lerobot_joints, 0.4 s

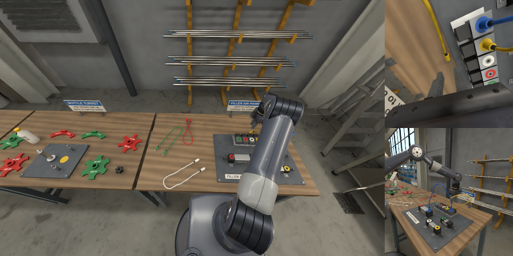R joints 23 68 43 5 71 -111, 641 -224 89, 0 9 -100, -100 6 1, 25. Torso joints 546. Base. Head 4 50. Camera 19 158 767, 64 4 -77, 7 -100 0
{"j1.pos": 22.9, "j2.pos": 68.4, "j3.pos": 43.0, "j4.pos": 5.2, "j5.pos": 70.8, "j6.pos": -111.5, "grip.pos": 23, "t1.pos": 545.7, "forward.pos": 0.0, "left.pos": 0.0, "turn_left.pos": 0.0, "pan.pos": 3.9, "tilt.pos": 49.9}

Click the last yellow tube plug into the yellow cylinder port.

{"j1.pos": 23.2, "j2.pos": 70.9, "j3.pos": 44.1, "j4.pos": 4.0, "j5.pos": 65.8, "j6.pos": -109.3, "grip.pos": 30, "t1.pos": 545.7, "forward.pos": 0.0, "left.pos": -0.1, "turn_left.pos": 0.0, "pan.pos": 3.9, "tilt.pos": 49.9}
